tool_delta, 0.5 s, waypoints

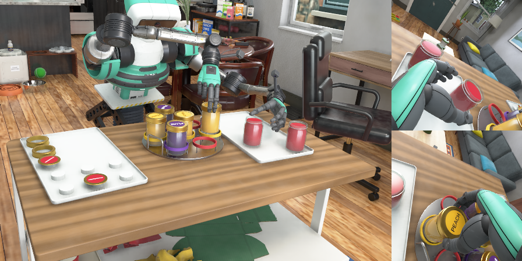R 81 444 1349, -3 100 -1, -2 -1 -100, 64, tips 16 7 124, 24 86 125, 7 87 125, -10 43 56, -22 41 51. L 269 487 1372, -75 24 -62, -64 0 77, 83, tips 15 2 125, 21 -95 126, 4 -96 125, -13 -96 121, -28 -97 106. Base. Camera 580, 2 37 93, 100 -6 0

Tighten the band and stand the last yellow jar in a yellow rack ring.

R501500512499500500485t501525497i498487500m500489498r500500500l501499501 L500500500500500500501i500500500r500501500l500500500 B500500500
